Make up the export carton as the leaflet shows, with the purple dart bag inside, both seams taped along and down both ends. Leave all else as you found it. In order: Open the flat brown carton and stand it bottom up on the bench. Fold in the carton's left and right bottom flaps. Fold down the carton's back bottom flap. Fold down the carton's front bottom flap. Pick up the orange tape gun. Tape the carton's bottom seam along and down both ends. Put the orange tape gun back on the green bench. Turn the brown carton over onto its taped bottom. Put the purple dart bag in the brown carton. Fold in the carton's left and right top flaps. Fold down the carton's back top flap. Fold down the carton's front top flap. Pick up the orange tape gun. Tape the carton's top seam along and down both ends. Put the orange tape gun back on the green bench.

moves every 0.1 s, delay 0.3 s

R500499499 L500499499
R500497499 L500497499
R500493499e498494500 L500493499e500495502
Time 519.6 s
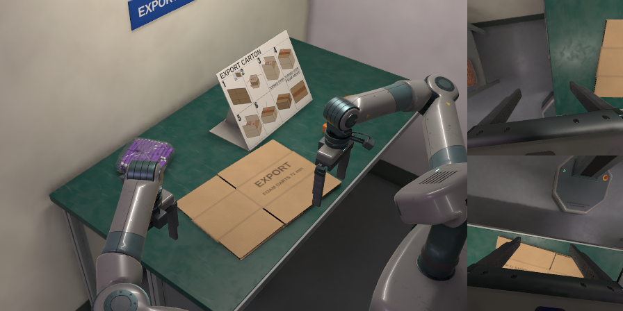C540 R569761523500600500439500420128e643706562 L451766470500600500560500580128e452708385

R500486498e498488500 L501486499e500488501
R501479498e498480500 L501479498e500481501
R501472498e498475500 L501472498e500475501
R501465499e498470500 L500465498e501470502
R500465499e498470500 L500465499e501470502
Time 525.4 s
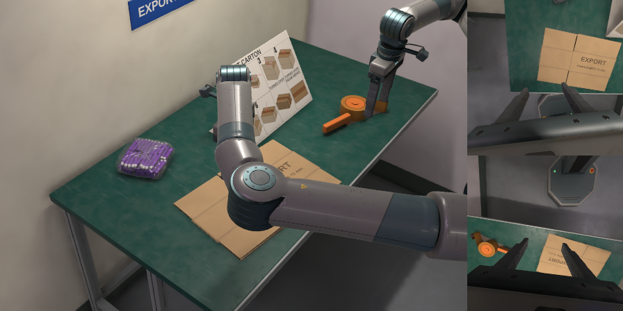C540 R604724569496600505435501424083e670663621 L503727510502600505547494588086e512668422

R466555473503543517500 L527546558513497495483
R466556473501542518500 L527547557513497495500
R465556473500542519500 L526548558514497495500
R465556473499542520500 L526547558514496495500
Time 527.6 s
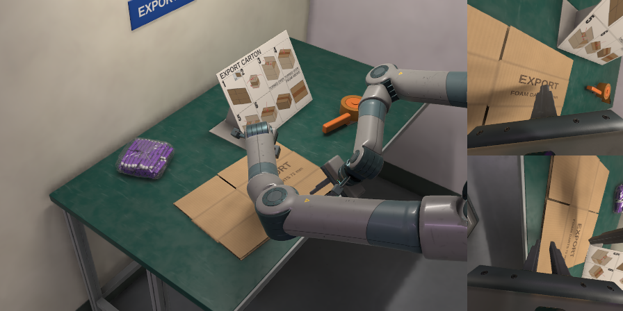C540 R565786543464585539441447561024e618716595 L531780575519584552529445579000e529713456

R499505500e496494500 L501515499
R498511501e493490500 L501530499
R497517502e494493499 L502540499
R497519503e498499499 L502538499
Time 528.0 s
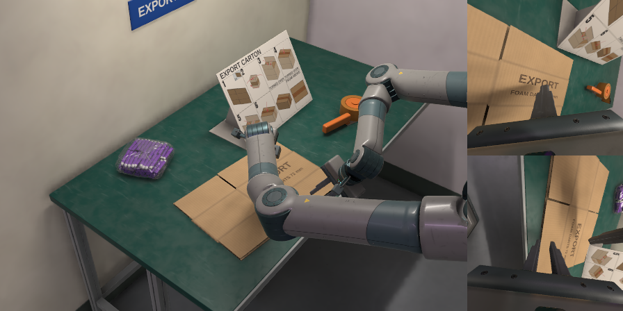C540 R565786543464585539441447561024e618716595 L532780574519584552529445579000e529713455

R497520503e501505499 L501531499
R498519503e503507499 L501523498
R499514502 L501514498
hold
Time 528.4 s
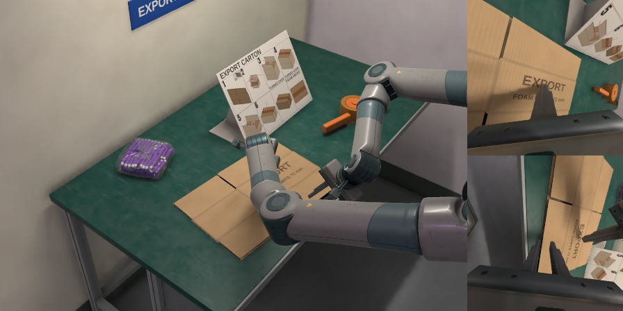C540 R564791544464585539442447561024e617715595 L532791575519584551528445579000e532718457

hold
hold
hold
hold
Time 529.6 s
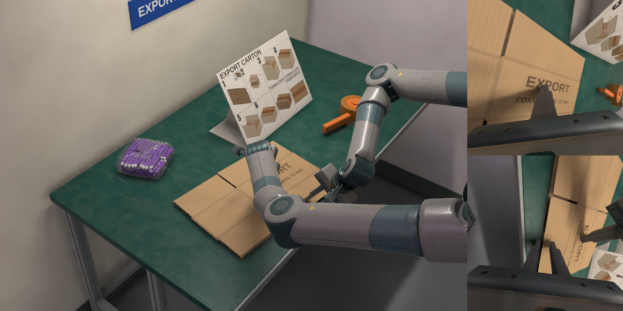C540 R561797547464585539441447561024e618716595 L532796574519583552529445578000e534722457

R499486501502500503500
R497480503503500503500
R493471506504500504500
R489462511
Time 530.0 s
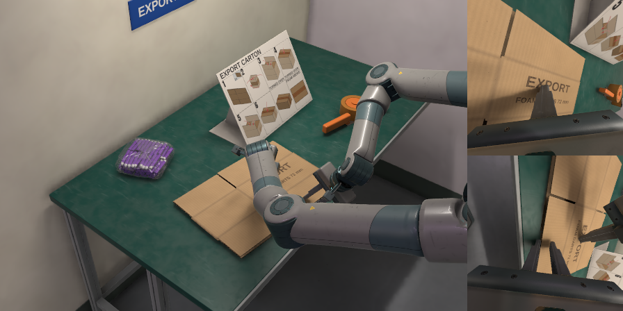C540 R561796547463585539442447561025e618716595 L532796574519583552529445578000e534722457

R482457517504500504500 L501505498
R477460523504500504500
R478478522505500505500e499482506
R482500518505500505500e500495502
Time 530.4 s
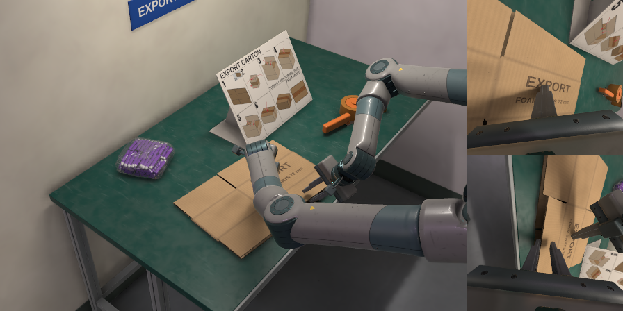C540 R560788549462583541443444560025e617713596 L532796575519583552529444578000e534722457

R486518513505500505500
R489525511505500505500
R493520507
R496512505
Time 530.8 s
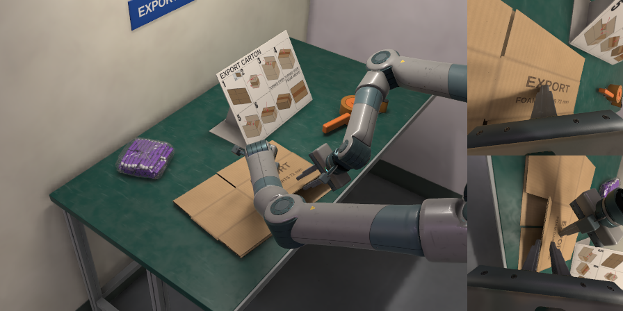C540 R554782554459580544445440558025e617706598 L531796575518583553529444578000e534722457

hold
hold
hold
hold
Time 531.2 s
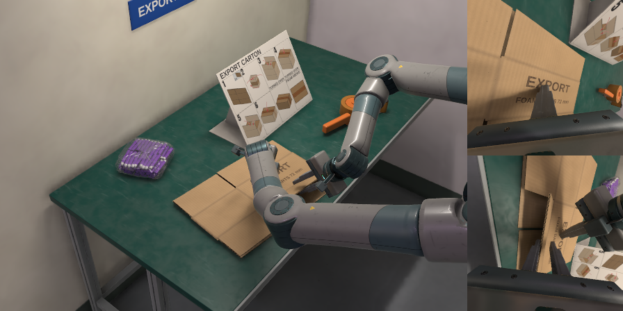C540 R552787556456577547447436556025e617710597 L531796575518583553529444578000e534722457

R499500502500500500475 L497486492
L490469486
L477458474
L465454465e473475468
L457460456e474478462
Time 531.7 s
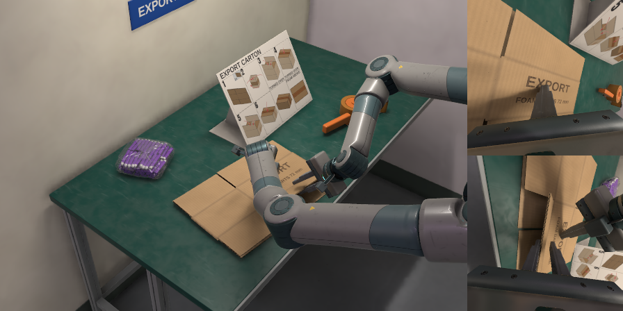C540 R552788556456577547447436556023e617710597 L532796575518583553529444578000e534722457

L455465454e476478462
L466475465e485487472
hold
L493493491
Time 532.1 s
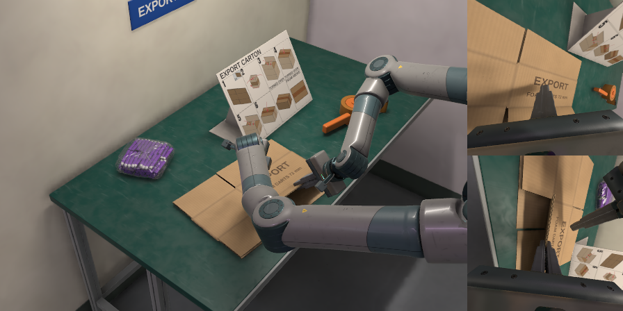C540 R552787557455576548448434555003e617710597 L522784566518584552529445579000e526715448

hold
hold
hold
R505479495 L493488482502507499500
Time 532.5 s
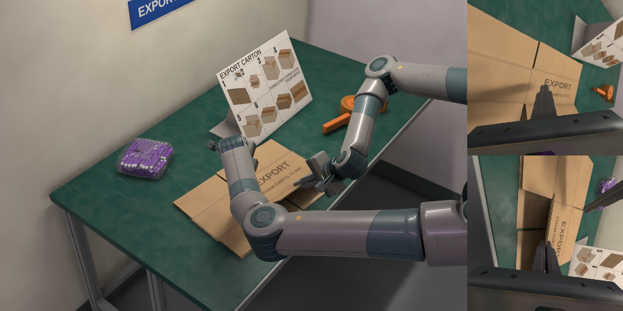C540 R552787557455575548448434555003e617710597 L514778557519584552529445578000e522711440

R508457491 L485477465505514497500
R510437488e492463508 L478468450507520496500
R510430488497500498500e488445508 L476463444508522495500
R507432492494500495500e493439511 L476462442508523494500
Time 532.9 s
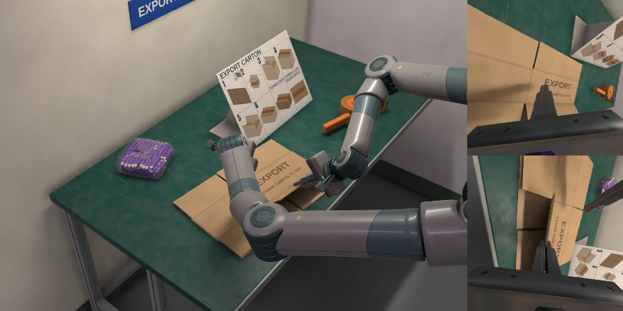C540 R552787557455576548448434555003e617710597 L514777556520583552529445578000e522711439

R505437497491499491500e502440514 L476461442509523494500
R503444503487499487500e513446517 L476461442509524494500
R501450506484498485500 L478463445508523495500
R500455510482497483500 L484472459506517496500
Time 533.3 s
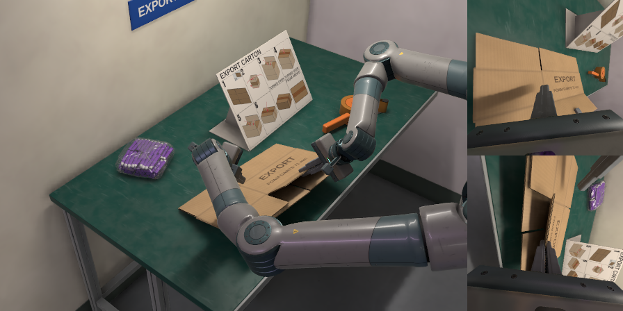C540 R554767553457578546446437557003e614696599 L506767541534579552542438566000e518710428

R499460511482497483500 L492483475
R498464513482496483500
R498467514482496482500
R497470515482496482500
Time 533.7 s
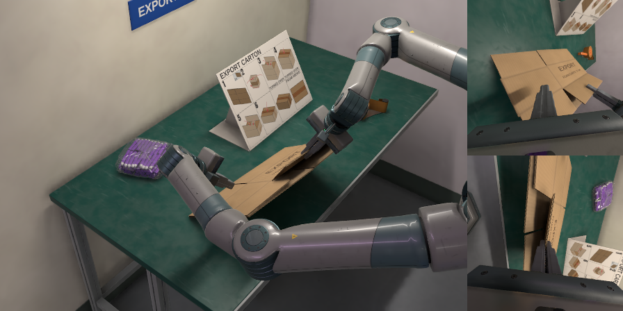C540 R555752555470590532437456563003e619681605 L498756524550572548552430549000e516705423

R496473514482496482500
R495475515483496482500
R495476515483496482500
R494478516484496481500
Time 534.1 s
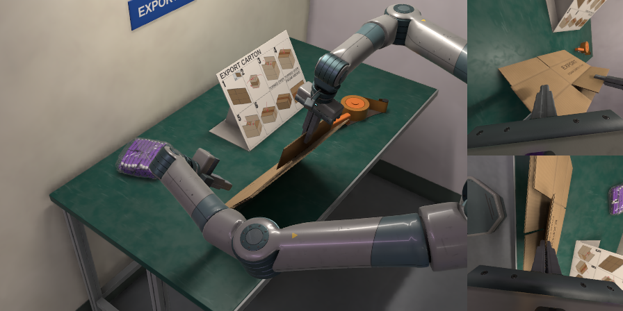C540 R554742560488598513427482566003e625673609 L497755521553570547553429547000e516705423

R494480515484496481500
R494483515484496481500
R495486514485496482500e470497480
R497490510489497487500e475495483
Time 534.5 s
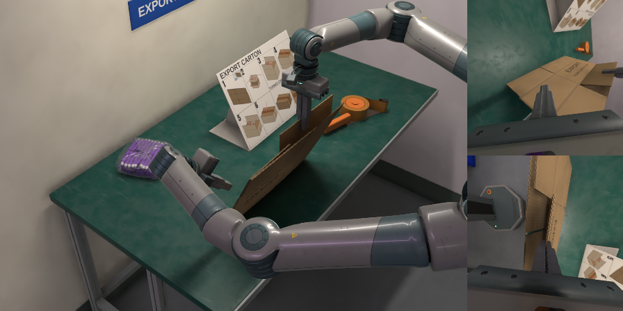C540 R552734565508600495424509564002e623671607 L497755521553571547553429547000e516705423

R498494505
hold
hold
hold
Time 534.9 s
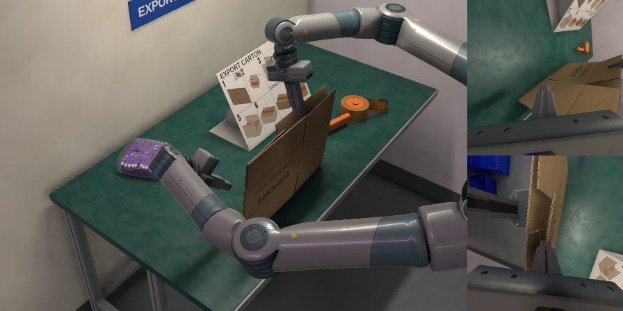C540 R550730569528594479426535557002e615671603 L497755522553571547553429547000e516705423

hold
hold
B507506500
R502499499499500500500 B518515500
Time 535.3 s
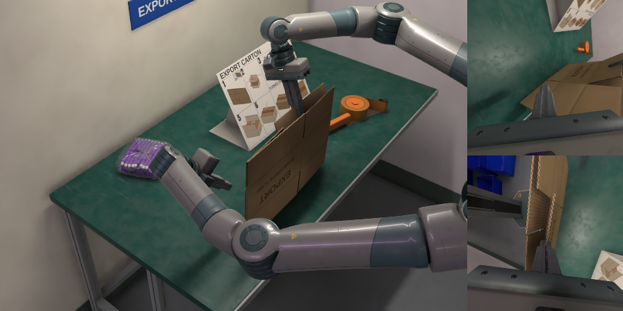C540 R550730570530593478426537556002e614670602 L497755521553571547553429547000e516705423

R499499498 B529524500
B535529500
B536530500
B531525500
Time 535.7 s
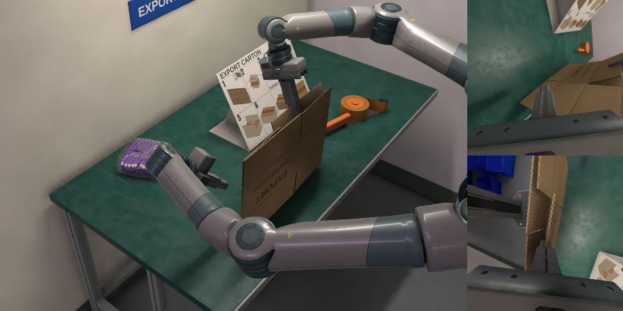C540 R546729569529593477426537556002e610670601 L493754521553571547553430547000e512705423

B520516500
hold
hold
hold
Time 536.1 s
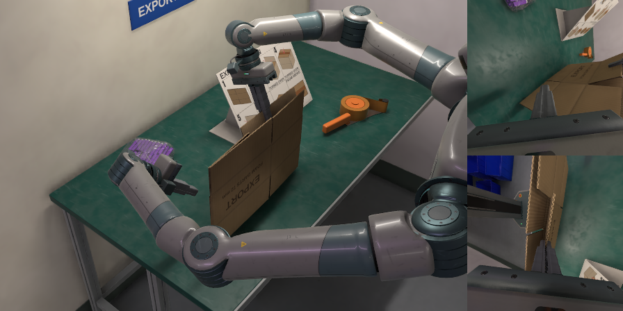C540 R525730565531593478426538556002e592670597 L472756517554570547552429547000e494705419

R500499500
hold
hold
hold
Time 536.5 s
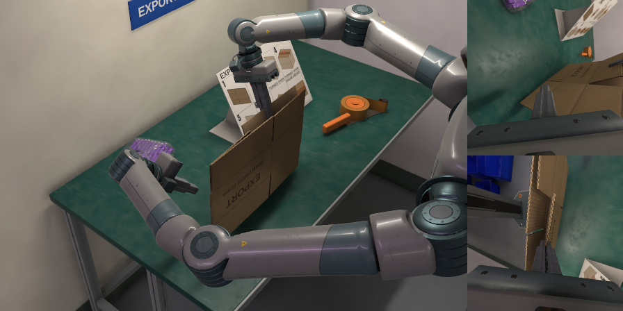C540 R527729566529593477426537556002e590670598 L474754517553571547553429547000e492705418

hold
hold
hold
hold
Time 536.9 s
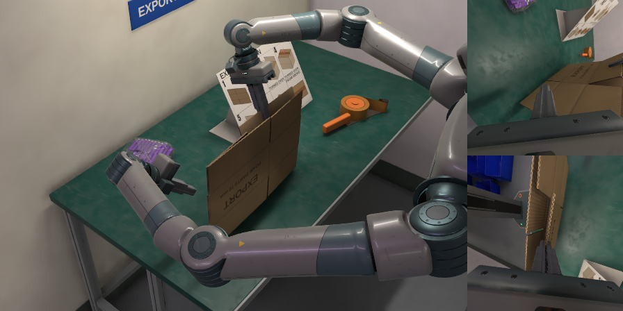C540 R525730565530593478426538556002e589670597 L473755517553570547553429547000e492705419

hold
hold
hold
R502499499501500501500 L511499492500499500500
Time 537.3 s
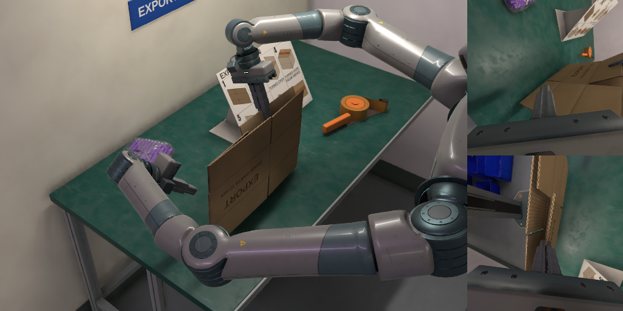C540 R526730565530593477426538556002e590670597 L473755517553571547553429547000e492705419

R502500498502500502500 L521499485500497500500
R502501497503500502500 L529500478500496500500
R503501497504501502500 L532499477500496500500
R508501500503508501500 L530499485500496500500
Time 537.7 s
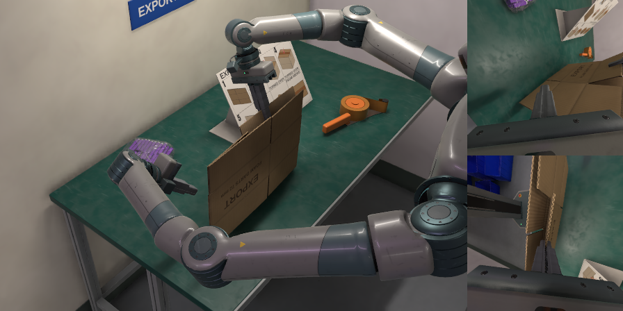C540 R526730565530593478426537556002e590670597 L474755516553571547553429547000e491705418

R513502505502516501500 L525499497
R517502509500522501500 L517499509500497500500
R519501511499525500500 L510498518
R517500509499526500500 L505499522500498500500
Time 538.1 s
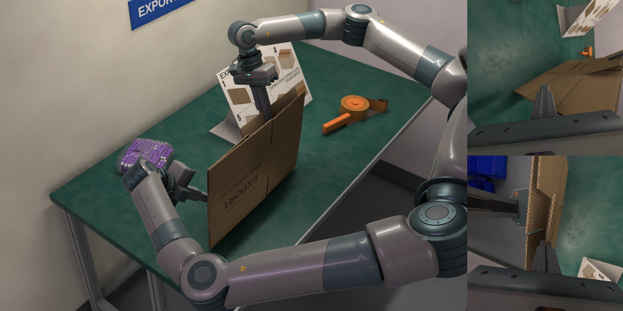C540 R527730565527594481428533561002e591669598 L483755510550571549551430550000e492709404

R516499507500527500500 L502499523
R514498505500528500500 L501499523500498500500e500498524
R513498504500528501500 L500498524501498500500e500497524
R511498503500528501500 L500498524500498500500
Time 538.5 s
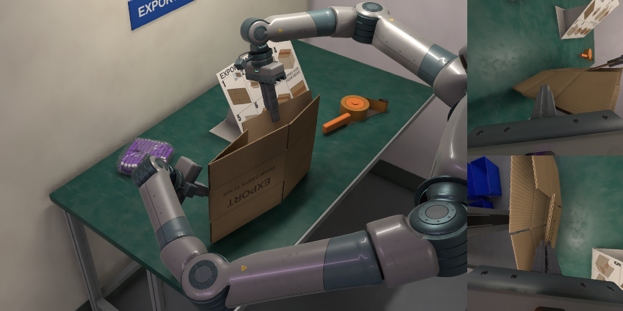C540 R532731568522594475444534576002e600670603 L486755515549571550550430551000e492710405

R509498502500528501500 L500498524500498500500
R507498501500528500500 L501499524500498500500
R506498500500528500500 L500499524500497500500
R504498499500528500500 L500499524
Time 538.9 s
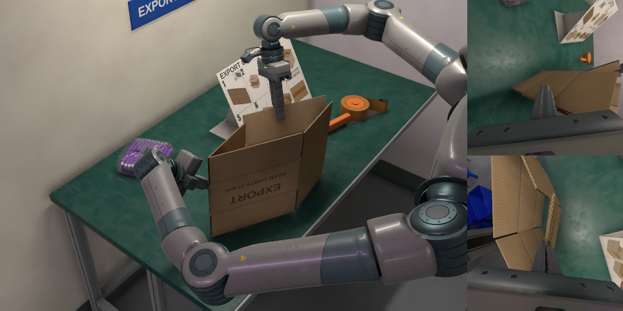C540 R536731569514594470468533589003e609671608 L485755523548571552549429552000e492709411

R502498498500528501500 L500499524500497500500
R500498498500528501500e519496506 L501499524
R498499498500528501500 L500499524501498500500
R496498498499528501500 L501498525501498500500
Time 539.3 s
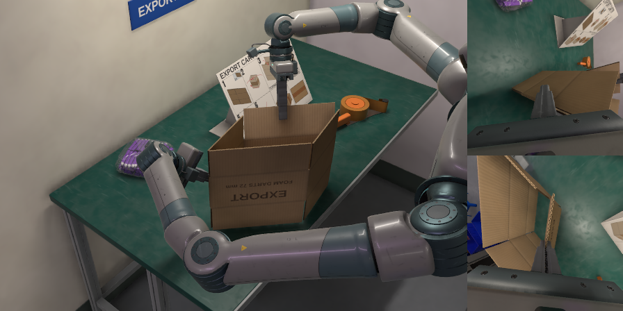C540 R538731570505594467494533594003e617671611 L485755530547571552547430553000e493709418

R494498498499528501500 L500498524501498500500
R492498498499528500500 L500498524500498500500
R490499498500527500500 L501498524500498500500
R488499499500527500500 L500499524500497500500
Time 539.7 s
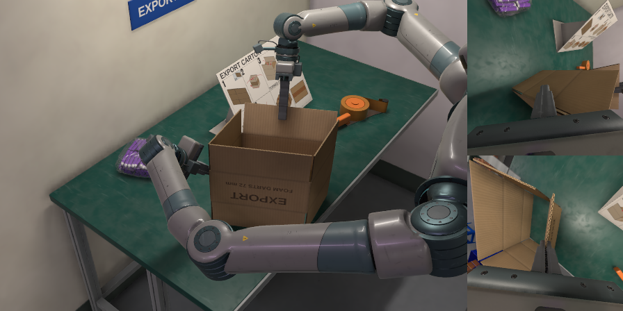C540 R537731569495594467521533592003e622670613 L485755538546571554546429554000e494708425

R487499499500527500500 L501499524
R485498500499527501500 L500498524501497500500
R483498501500527501500 L501498524e508494528
R481498502500527501500 L500498524501498500500
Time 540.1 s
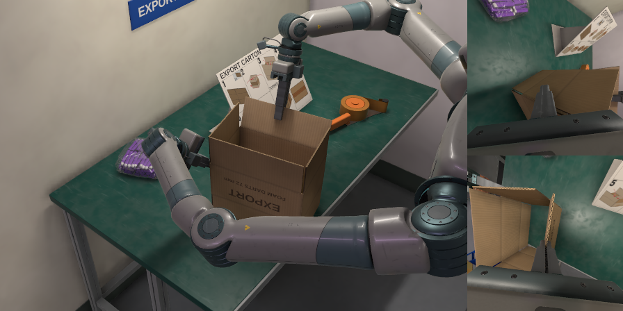C540 R534731569486594470547533582002e625669614 L485755546544571555545430555000e495708433

R479498503500527501500 L500498524500498500500
R478499504499527500500 L500498524500498500500
R478499505499525500500 L500499522500498500500
R483499503499519500500 L501499516
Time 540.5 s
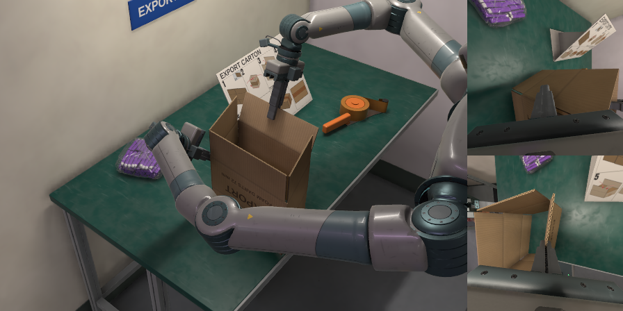C540 R529731570478594475568533566002e625668613 L485755554543571556543429556000e497706440

R492498501500510501500
R506498498500499501500 L503498499501502500500
R519498495500490501500 L506497493501505500500
R529498494499484501500 L508497489501508500500
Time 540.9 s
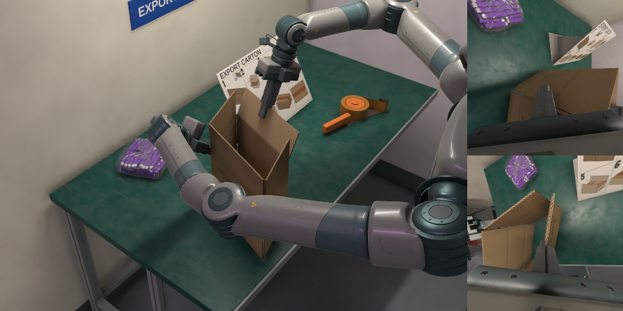C540 R523731572473594481582533547002e622667612 L484755561542571556542430557000e500704448

R533499495499482500500 L509498488500509500500
R534499495499481500500e520502505 L510499487500510500500
R532499496500482500500 L508498486500509500500
R523501496500487500500 L496496477500507500500
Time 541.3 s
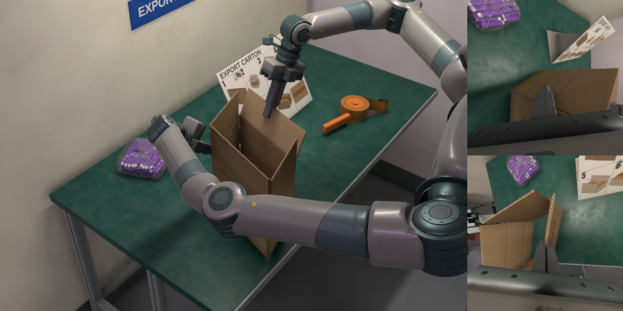C540 R528731571474594479577533554002e625667613 L486755559545571555545429554000e500704449

R514502498 L482492467
R506503498 L469482458
R502502498 L462472454e487480481
L462458455e486472481
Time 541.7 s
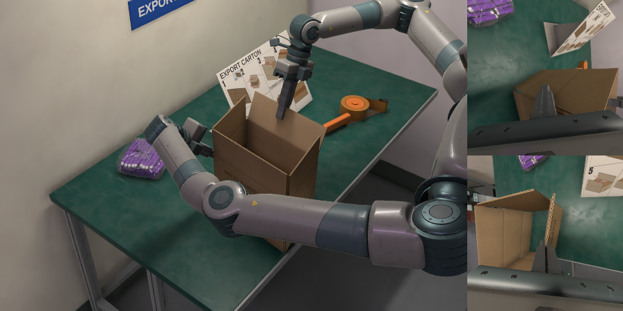C540 R537731571478594474566534567002e632668615 L487755555550571550550429550000e500704449

L466451459e487467484
L478459471e492476491
L489474482e496485498
hold
